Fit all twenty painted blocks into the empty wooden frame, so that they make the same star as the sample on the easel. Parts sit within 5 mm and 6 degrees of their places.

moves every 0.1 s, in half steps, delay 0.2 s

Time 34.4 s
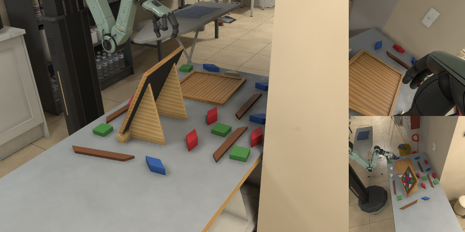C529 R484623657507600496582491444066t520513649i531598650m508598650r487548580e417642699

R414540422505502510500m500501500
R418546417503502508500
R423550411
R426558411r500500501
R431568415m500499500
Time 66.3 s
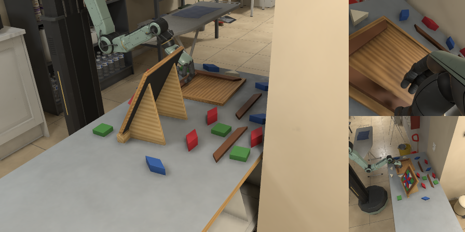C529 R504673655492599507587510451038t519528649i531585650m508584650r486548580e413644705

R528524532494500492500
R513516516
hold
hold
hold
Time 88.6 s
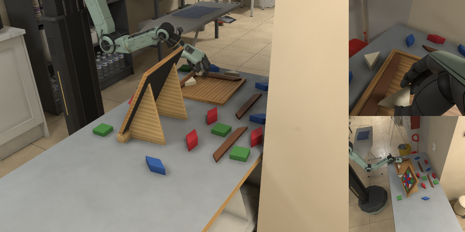C529 R527674669518594530586500450037t520528649i532585650m508583649r486552567e414644707

R555506491501454498500
R548510493501460498500
R539514494500468500500
R521510497500482500500
hold
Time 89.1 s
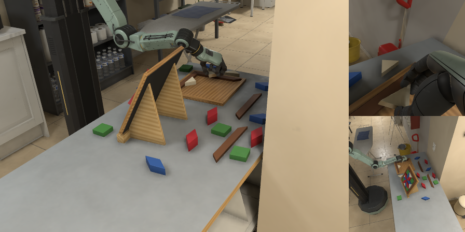C529 R542676667503593536600499493037t520528649i532585650m508583649r486552567e435632691

hold
hold
R502484504483496499500
R502474507469492497500
R501490511466492497500
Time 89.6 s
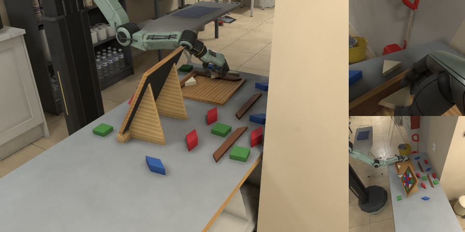C529 R543676666501594534600499498037t520528649i532585650m508583649r486552567e439629688

R497516510470494498500
R499516504482496500500
hold
R503500500
hold
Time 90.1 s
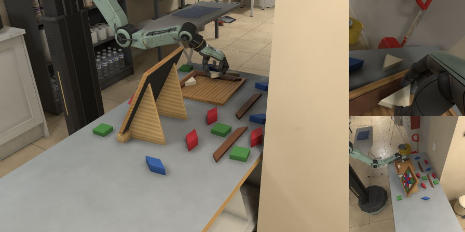C529 R543676667502600510600498504037t520528649i532585650m508583649r486552567e437633695

hold
hold
R500506500
R500510500
R500512500
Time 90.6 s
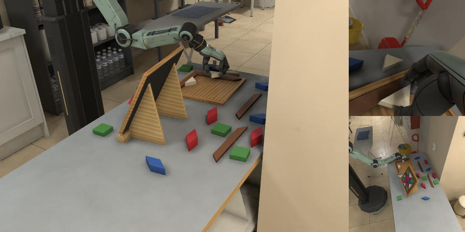C529 R543676667502599510600498504037t520528649i532585650m508583649r486552567e437632695

R499512502
R500510503
R502506504
hold
hold
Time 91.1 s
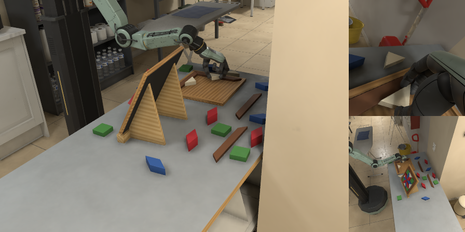C529 R543680668501599510600498505037t520528649i532585650m508583649r486552567e437633695

hold
R500500500t500505499i499497500m500499500
Rt500499500i500499500m500499500
Ri500501500m500501500
hold
Rt500499500i500501500m500502500
Ri500502500m500502500
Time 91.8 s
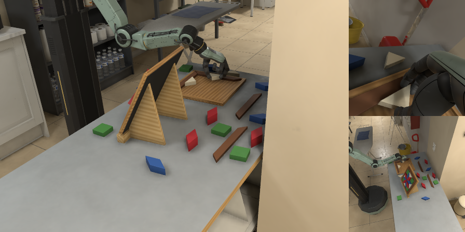C529 R543680668502599510600498504039t520526649i532586650m507583649r486552567e437633695

Rt500495500i500505500m500506500r500500501
Rt500494499i499508499m501510500r500498505
Rt500495500r500499506
Ri499502500m501504501r500499506
Ri499498500m500500501r500499506
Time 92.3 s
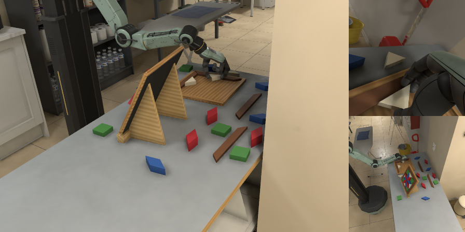C529 R543680668501599510600498504049t519522649i532591650m507589649r487552569e437633695

Rm500499500r500498505
Rr500498505
Rm500499500
hold
hold
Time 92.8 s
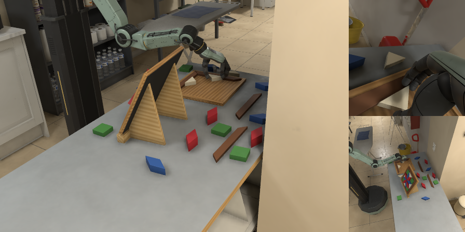C529 R543680668501599510600498504054t519520649i530592650m508593650r487549578e437633695

R496478505t500496500i500504501m500504500
R488458514499504502500t500493500i500508501m500507500
R472460536497510500500t500491500i500509500m500509500
R454472558496516502500
R441482576496522502500
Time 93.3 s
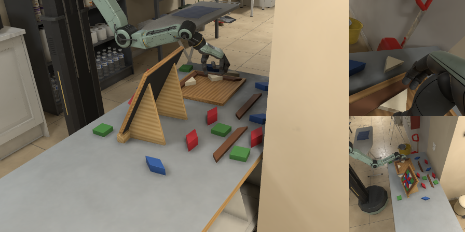C529 R542674670502600509600498502063t519515649i530598650m508597650r487548580e436633696

R432488589496526502500
R426496592495526503500
R425500594493526505500
R429504589495526503500
R433508585496524505500
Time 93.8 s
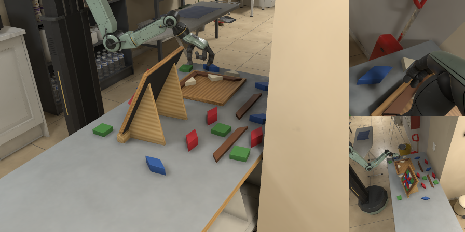C529 R524670692502600504598499479072t519510649i530602650m508602650r487548580e417643711

R446514570496520505500
R460520550497514503500
R477516530500508503500
R491508511
R499502502
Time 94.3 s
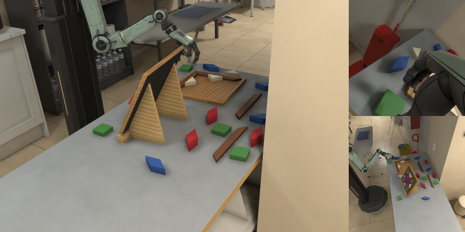C529 R509673711501600499592499461072t519510649i530602650m508602650r487548580e400647720

hold
hold
R500516500
R500536500
R498542499
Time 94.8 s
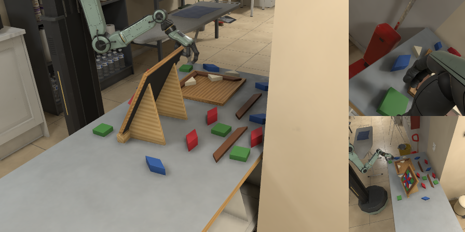C529 R509673712500600500592500461072t519510649i530602650m508602650r487548580e399647720

R500532500
R500522500
R500514500
R500506500
hold
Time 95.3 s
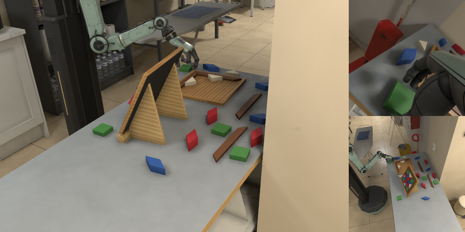C529 R509683711500600500592500461072t519510649i530602650m508602650r487548580e396647720

hold
Rt500501500i500499500m500499500
Rt500505500i500496500m500496500
Ri500495500m500495500
Rt500504500i500495500m500495500
Rt500504500i500495500m500495500
Ri500495500m500495500
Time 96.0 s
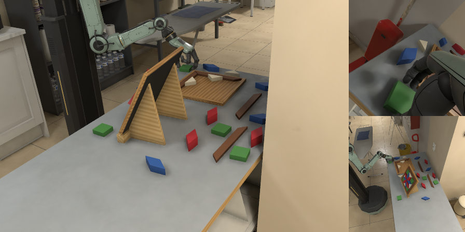C529 R509683712500600500592500461066t519514649i530598650m508599650r487548580e396647720

Rt500503500i500495500m500495500
Rt500504500i500495500m500494500
Rt500499500i500495500m500494500
Rt500502499i501500500m500499499
Rt500507499i500499500m500499499r500500498
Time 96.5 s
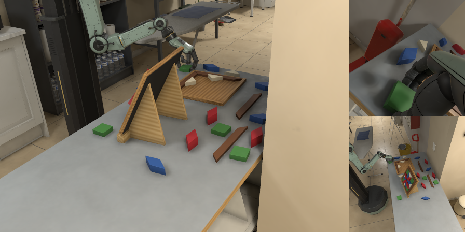C529 R509683712500600500592500461056t519517649i530592650m508592650r487548580e396647720

Rt501513499i500499500m500498499r500500496
Ri499496499m500496499
R501482496500496500500t501511499i499494499m500493499r500500496
R503458490500490500500r500500497
R511454478500476500500r500500497
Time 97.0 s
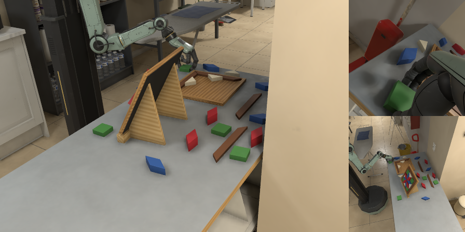C529 R509683712500600500592500461054t520519649i531592650m508592650r487548576e396647720

R517464465500458500500r500501497
R520474454500448500500
R522482450502444501500t500511499r500501497
R524488450502444501500
R526490448500442500500r500501497
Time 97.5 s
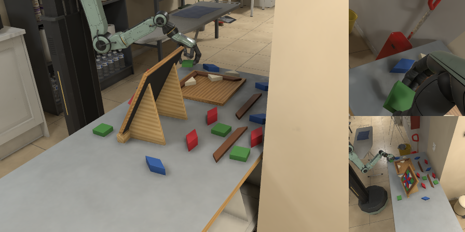C529 R512673704500600500599500489053t520519649i530591650m508591650r487549572e403647717

R524492447498438499500
R525496443500436500500
R527500441500434500500r500502499
R527502441500436500500
R524504447500440500500
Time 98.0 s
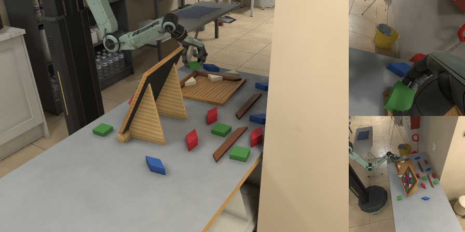C529 R519671690500600500589500546053t520518649i530591650m508591650r487550568e421642705

R521510457500448500500
R516514466500460500500
R510512479500476500500
hold
hold
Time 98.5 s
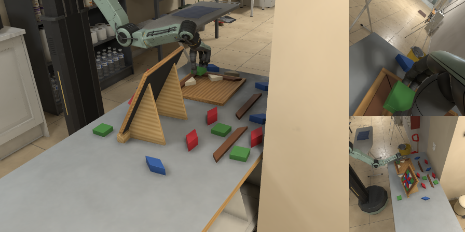C529 R525674676500600501553499585053t520518649i530591650m508591650r486552567e440629690

hold
R500504500498500499500
R500508500
R500512500
R502514501
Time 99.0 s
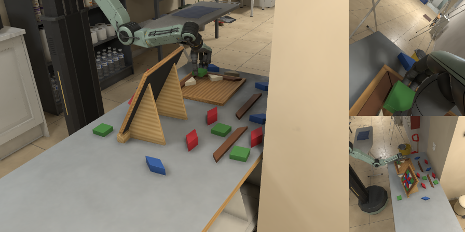C529 R525674675500600500550500587053t520518649i530591650m508591650r486552567e441628689

R502514501
R500514500
R499510502
R500506503
R500502503
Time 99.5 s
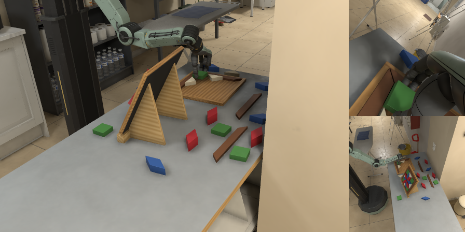C529 R525678675500600500550500587053t520518649i530591650m508591650r486552567e441629690

hold
R500500500500498500500
hold
hold
Rt500508499i500496500m500495499
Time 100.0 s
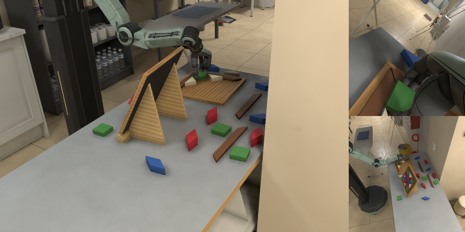C529 R525679676500600500549500587053t520518649i530591650m508591650r486552567e441629690

Rt500503500i500499500m500498500
Rt500499500i500501500m500501500
hold
Rt500499500i500501500m500501500
Ri500501500m500501500
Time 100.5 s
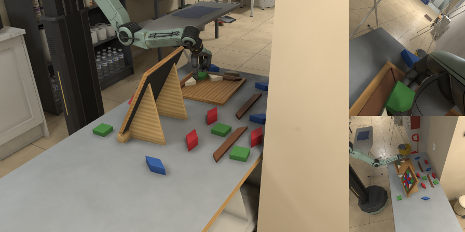C529 R525679676500600500549500587056t520517649i530592650m508592650r486552567e441629690

Rt500497500i500503500m500504500
Rt500495500i500506500m500509500r500498503
Rt500497500m500507500r500497507
Ri500504500r500497508
Rr500498508
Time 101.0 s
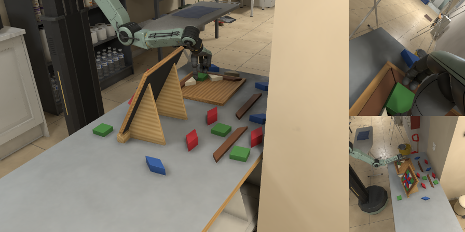C529 R525679676500600500549500587065t519513649i530596650m508598650r487551569e441629690

Rr500499505
Rm500500499r500500504
hold
hold
R500474497500502500500t500504500i500497500m500496500
R499448489500508500500t500507500i500493500m500493501
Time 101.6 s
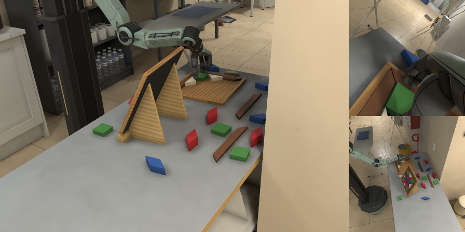C529 R525679676500600500549500587067t519513649i531599650m508599649r487548579e441629690

R500438460500528500500t500510500i500490500m500490501
R500442429500548500500t500502500i500499500m500499500
R500454411500560500500t500506499i500497500m500498499r500500498
R501468403500564500500t500500499i500498500m500497500r500499500
R499478402500566500500t500504500i500495500m500495500r500500501
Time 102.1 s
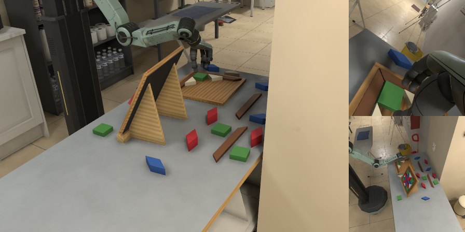C529 R525667667501600500566500575051t520521649i531591650m508591650r487549580e439629687

R499484402500566500500t500501500i500499500m500499500r500500501
R501488401499566502500t500506500i500498500m500499500r500501498
R502492402499566502500t500501500i500499500r500500499
R502496402497566500500t500501500
R501500403497566500500t500499500r500500501
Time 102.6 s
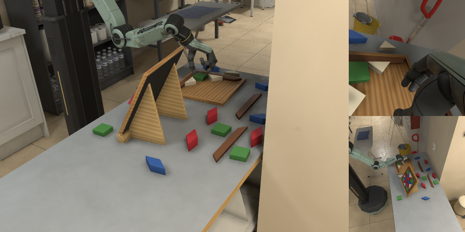C529 R525661640500600501598500522046t520524648i531589650m508589650r487549579e435629681

R498504407497564500500r500500501
R500508413496558499500
R500512429496546499500
R500516450497534500500
R501512474497520500500
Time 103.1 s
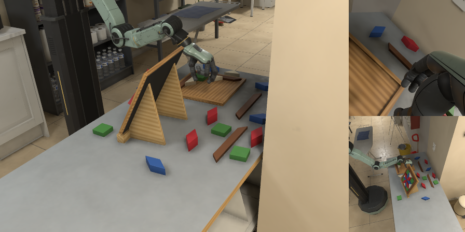C529 R525661614500600501592501462044t520525648i530587650m508588650r487549580e435626677

R501504493
hold
hold
hold
B499500501
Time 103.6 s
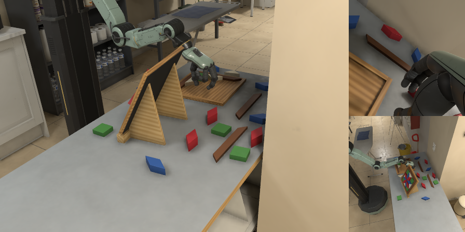C529 R525663607500600500585500447044t520525648i530587650m508588650r487548580e436625676

B494500507
B485500520
R499498504 B476499533
B467499545
R497496506 B461498551
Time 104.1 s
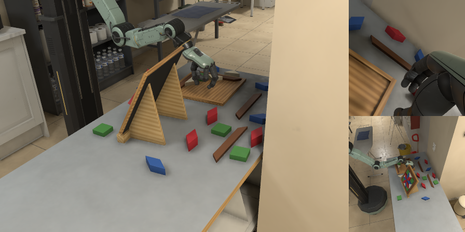C529 R526663612500600500586500449044t520525648i530587650m508588650r487548580e435625679

R497498503 B458498555
B459498554
B462498550
B467499543
B476499531
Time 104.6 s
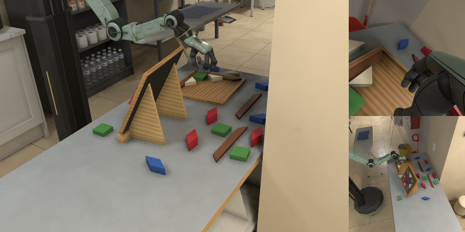C529 R527663655500600500594500467044t520525648i530587650m508588650r487548580e425626703

R502502496 B486500518
R504504495 B496500506
R503504493 B507500500
B517500500
B525500501
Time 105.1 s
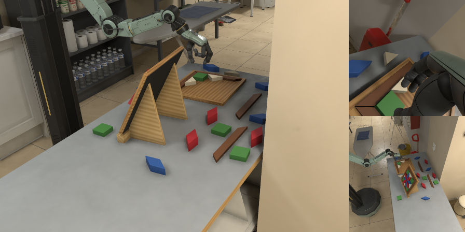C529 R524663676500600499597500477044t520525648i530587650m508588650r487548580e418626714

B533500501
B541500501
B548500502
B553500502
B556500502
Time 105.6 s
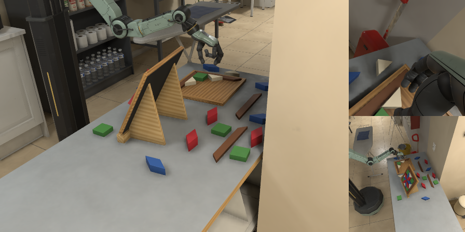C529 R539663672500600500597500477044t520525648i530587650m508588650r487548580e433626710

B559500502
B560500502
B559500502
B557500502
B553500502
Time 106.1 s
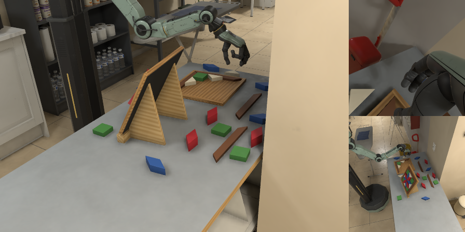C529 R570663665500600500598500478044t520525648i530587650m508588650r487548580e464625702

B548500502
B542500502
B535500502
B526500501
B517500500
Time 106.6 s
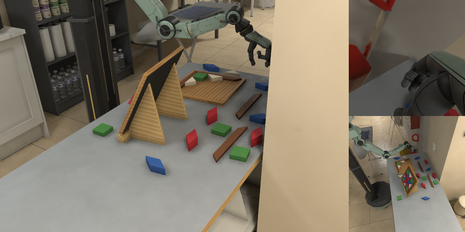C529 R599663660500600500598500479044t520525648i530587650m508588650r487548580e491625696

B508500500
B502500495
B500500484
B500500471
R500500496 B500500460
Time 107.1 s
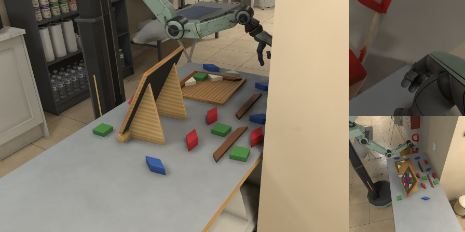C529 R606663657500600500598500478044t520525648i530587650m508588650r487548580e499625693

B500500451
B500500445
B500500443
R499500498 B499500446
B499500451
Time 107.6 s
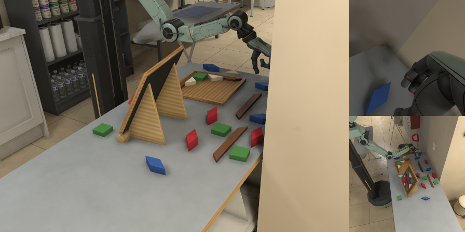C529 R593663629500600500593500463044t520525648i530587650m508588650r487548580e493625681

B500500459
R500500503 B501500470
R503500503 B500500484
R505500504
hold
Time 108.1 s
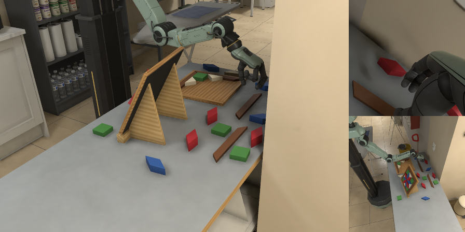C529 R574663600500600500585500448044t520525648i530587650m508588650r487548580e485625670

hold
hold
hold
R500504500
R500514500e500516500
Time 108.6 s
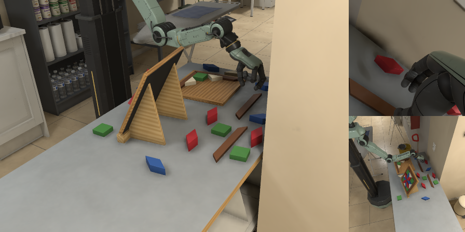C529 R573663600500600500585500447044t520525648i530587650m508588650r487548580e484625669

R500532500e500534500
R500546500e500544500
R500550500e499544502
R500550500e499542502
R500542500e500540500
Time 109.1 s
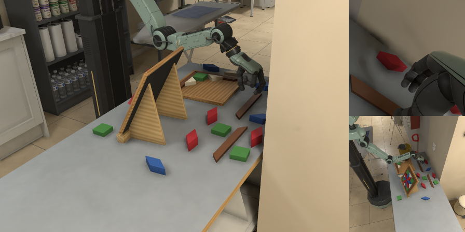C529 R573669600500600500585500447044t520525648i530587650m508588650r487548580e484632670

R500530500e501540498
R498516499e501528498
hold
hold
hold
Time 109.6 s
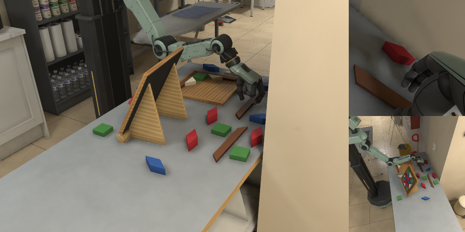C529 R573680600500600500585500447044t520525648i530587650m508588650r487548580e484642669

hold
R500518500
R497532497
R497528497
R498514499500502500500
